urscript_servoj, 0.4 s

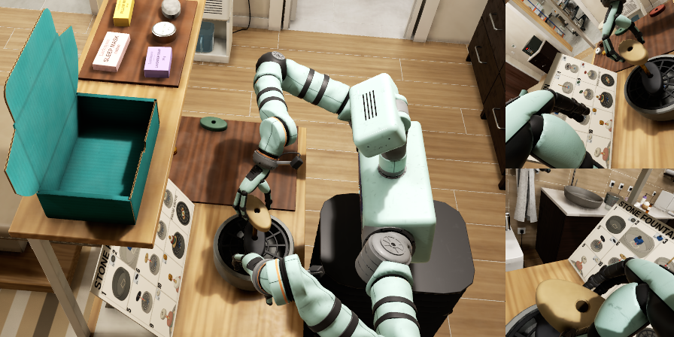R joints 110 42 -61 115 103 -77 103, 388 109 217, -23 35 -91, 85 53 -1, 48, tips 14 9 105, 20 70 106, 5 70 105. L joints 115 114 -67 107 164 -102 12, 380 352 311, 0 0 -100, -65 76 0, 81, tips 13 10 103, 18 -89 104, 3 -90 105. Torso joints 189. Base. Camera 389 893 1345, 1 -63 -78, -100 -7 4
servoj([1.9237, 0.7292, -1.0691, 2.0143, 1.8023, -1.3411, 1.8021]) # right
rq_move(102) # right
set_thumb([0.014, 0.009, 0.105]) # right
set_index([0.020, 0.070, 0.106]) # right
set_middle([0.005, 0.070, 0.105]) # right
servoj([2.0112, 1.9924, -1.1777, 1.8745, 2.8679, -1.7767, 0.2017]) # left
rq_move(0) # left
set_thumb([0.013, 0.010, 0.103]) # left
set_index([0.018, -0.089, 0.104]) # left
set_middle([0.003, -0.090, 0.105]) # left
set_torso([0.189])
set_base([0.000, 0.000, 0.0000])

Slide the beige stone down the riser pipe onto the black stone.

servoj([1.8611, 0.7280, -1.0867, 2.0478, 1.7286, -1.3047, 1.8119]) # right
rq_move(150) # right
set_thumb([0.015, 0.027, 0.102]) # right
set_index([0.020, 0.061, 0.105]) # right
set_middle([0.005, 0.062, 0.103]) # right
set_base([0.000, 0.000, -0.0003])
